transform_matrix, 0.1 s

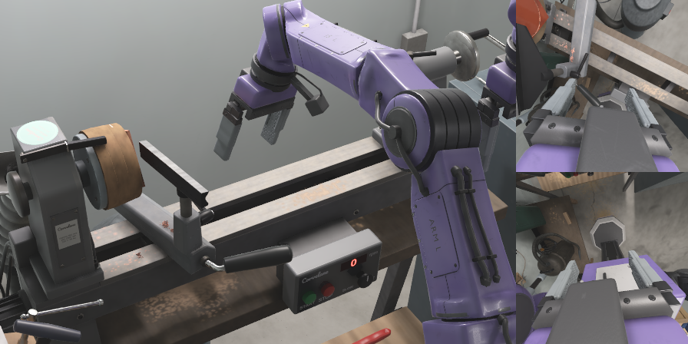R 290 44 1296, 0 0 -100, 0 -100 0, 94. L 645 232 1133, 12 24 -96, 25 -95 -21, 94. Camera -306 756 1959, 67 -38 -63, -49 -87 2
right matrix: 1.000 0.000 0.000 0.290 0.000 -1.000 0.002 0.044 0.000 -0.002 -1.000 1.296; gripper: 0.094
left matrix: 0.961 0.247 0.124 0.645 0.212 -0.947 0.243 0.232 0.178 -0.207 -0.962 1.133; gripper: 0.094

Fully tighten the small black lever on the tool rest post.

done
